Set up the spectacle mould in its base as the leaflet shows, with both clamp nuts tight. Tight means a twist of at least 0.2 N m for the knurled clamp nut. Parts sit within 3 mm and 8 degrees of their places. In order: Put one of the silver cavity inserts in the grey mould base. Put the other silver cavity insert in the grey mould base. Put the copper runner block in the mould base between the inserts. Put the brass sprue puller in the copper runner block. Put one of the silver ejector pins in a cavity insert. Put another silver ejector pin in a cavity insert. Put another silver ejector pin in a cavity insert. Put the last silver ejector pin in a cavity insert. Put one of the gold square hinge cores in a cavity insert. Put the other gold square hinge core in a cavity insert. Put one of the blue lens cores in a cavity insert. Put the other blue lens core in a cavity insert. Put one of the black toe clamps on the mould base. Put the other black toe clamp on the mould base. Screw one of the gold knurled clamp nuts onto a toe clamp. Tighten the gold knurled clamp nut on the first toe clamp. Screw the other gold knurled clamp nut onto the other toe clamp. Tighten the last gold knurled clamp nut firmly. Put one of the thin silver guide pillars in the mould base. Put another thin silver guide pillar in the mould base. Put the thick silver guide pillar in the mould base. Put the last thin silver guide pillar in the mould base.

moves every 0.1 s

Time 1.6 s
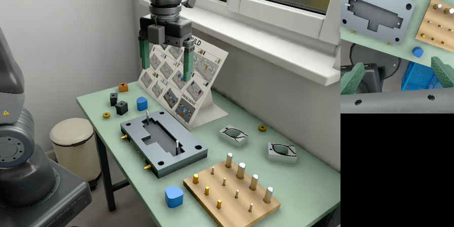C534 R500578410500600500583500444110e412500391

R499500500500500500468
R502503502500498500500
R507507505501495500500
R517515510501488501500
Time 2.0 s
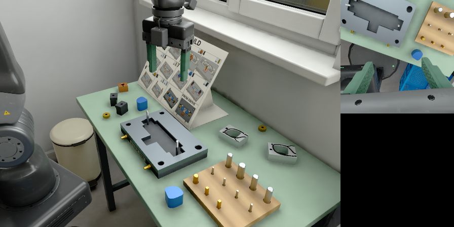C534 R501579411500600500585500447079e413500392

R527525515502481502500
R534532520503477502500
R537535521503475501500
R537536522503474500500
